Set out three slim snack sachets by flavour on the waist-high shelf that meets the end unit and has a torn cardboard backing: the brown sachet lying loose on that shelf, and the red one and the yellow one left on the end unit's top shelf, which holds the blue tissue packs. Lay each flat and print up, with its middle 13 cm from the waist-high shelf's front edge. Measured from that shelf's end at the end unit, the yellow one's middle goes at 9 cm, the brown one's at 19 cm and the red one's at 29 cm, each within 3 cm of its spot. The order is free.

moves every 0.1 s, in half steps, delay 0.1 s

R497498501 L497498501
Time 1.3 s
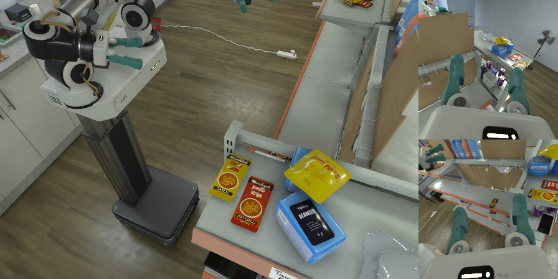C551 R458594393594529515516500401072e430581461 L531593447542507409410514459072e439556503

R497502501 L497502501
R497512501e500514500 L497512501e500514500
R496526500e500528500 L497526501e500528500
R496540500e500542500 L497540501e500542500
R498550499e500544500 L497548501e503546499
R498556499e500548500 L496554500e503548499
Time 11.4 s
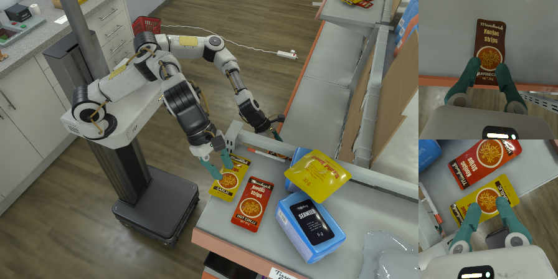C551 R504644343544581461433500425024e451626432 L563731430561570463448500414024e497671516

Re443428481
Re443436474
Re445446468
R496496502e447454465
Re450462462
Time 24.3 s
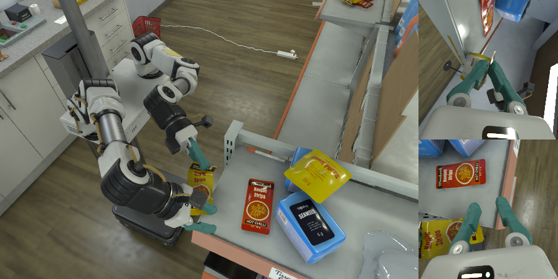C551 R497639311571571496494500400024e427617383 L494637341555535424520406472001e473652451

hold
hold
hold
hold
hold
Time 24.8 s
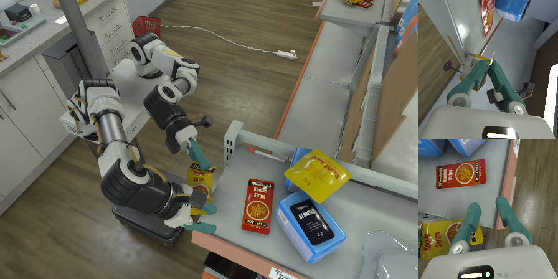C551 R497639311571571496494500400024e427617383 L494637341555535424520406472001e473652451

hold
hold
hold
hold
hold
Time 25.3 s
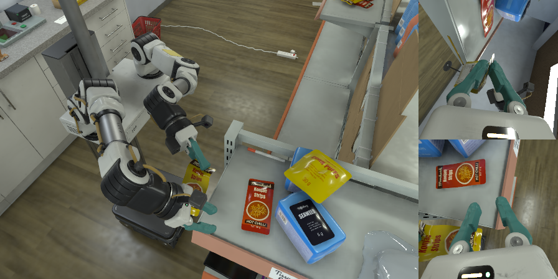C551 R497639311571571496494500400024e427617383 L494637341555535424520406472001e473652451

hold
hold
hold
hold
hold
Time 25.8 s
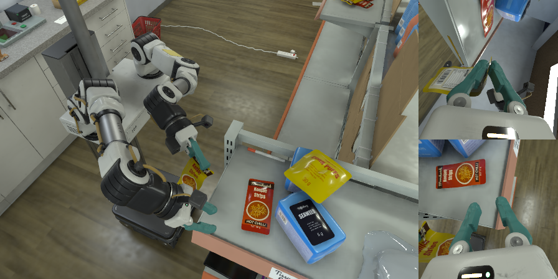C551 R497639311571571496494500400024e427617383 L494637341555535424520406472001e473652451

hold
hold
hold
hold
hold
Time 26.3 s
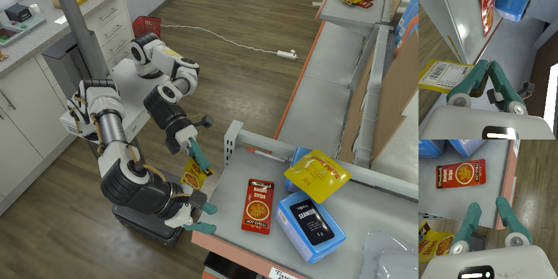C551 R497639311571571496494500400024e427617383 L494637341555535424520406472001e473652451

hold
hold
L503466507502496501500
L510434511503492502500
L516404517504490505500
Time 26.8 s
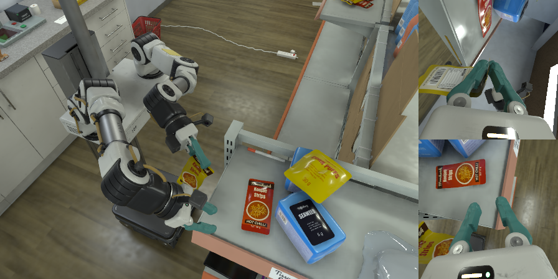C551 R498639311571571496494500400024e427617383 L495634341556536425521407471001e472651451

L523398524506488506500
L538404542506486506500
L554422564504484505500
L570452581502484504500
L579478589502484504500
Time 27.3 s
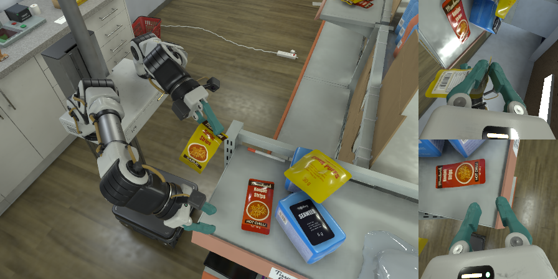C551 R497639311571571496494500400024e427617383 L504613349562541433528409470001e462635450

R501498506 L583492594504484505500
L581498593505484503500
L580502592505484503500
R497496505500502500500 L580506587502484504500
R509498512500510500500 L586518581502486504500
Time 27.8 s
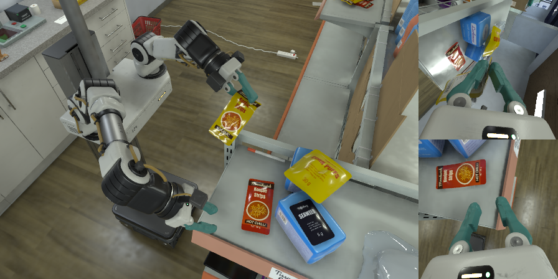C551 R498639311571571496494500400024e427617383 L523611370569545443534411471001e477636461

R523502519500520500500 L591532573502486504500
R535504527499530502500 L595546559502488501500
R540506530499536502500 L592558545500490500500
R539506531500538500500 L585568534499492497500
R539506531498538499500 L579576525498492496500
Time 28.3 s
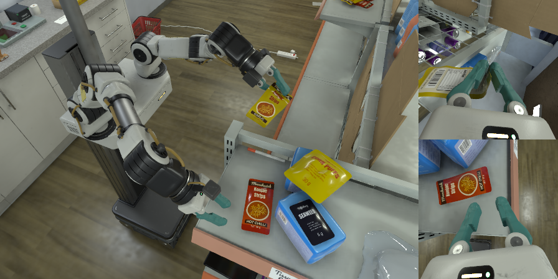C551 R505641315568571482474501404024e429612392 L546622384573547450539412474001e487642471

R539504531497540501500 L569588517
R541504532499540502500 L560594514498494499500
R541504532500538500500 L546602510498496499500
R539506531500536500500 L533608504498496499500
R531506526497532501500 L522612499
